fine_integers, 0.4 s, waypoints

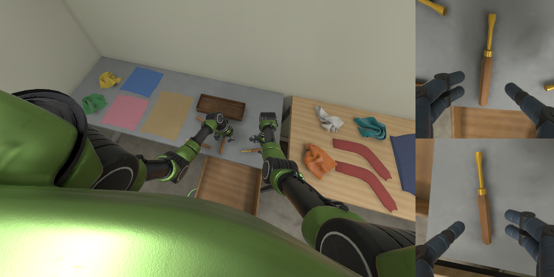R 531 -182 878, 0 0 -100, 92 40 0, 54, tips 0 -36 145, 12 35 146, -12 35 146. L 512 43 878, 0 0 -100, 4 -100 0, 54, tips 0 36 145, 12 -35 146, -12 -35 146. Base. Head 18 66. Camera 92 18 1797, 39 13 -91, 30 -95 0
53104,-18218,87753,17162,26301,-33,5433,0,-3622,14525,1152,3521,14647,-1151,3521,14647,51201,4267,87781,-31399,-577,48,5449,0,3648,14538,1152,-3510,14635,-1151,-3510,14635,0,0,0,3098,11454

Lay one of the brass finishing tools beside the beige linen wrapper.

53095,-18246,81641,17163,26302,-36,5448,0,-3650,14528,1152,3573,14649,-1151,3573,14649,51201,4104,81772,-31407,-565,69,5488,0,3658,14587,1152,-3547,14639,-1151,-3547,14639,0,0,0,3098,11454
